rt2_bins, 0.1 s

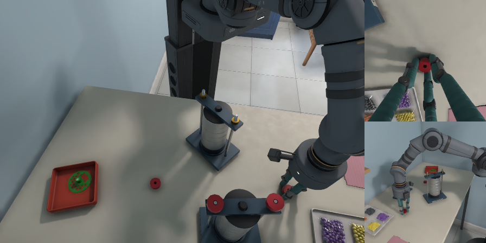R 636 -178 15, 0 -1 -100, -99 15 0, 29. Base. Camera 668 -539 657, -50 30 -81, 54 84 -2

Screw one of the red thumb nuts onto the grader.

0 127 128 134 128 128 128 215 128 128 128
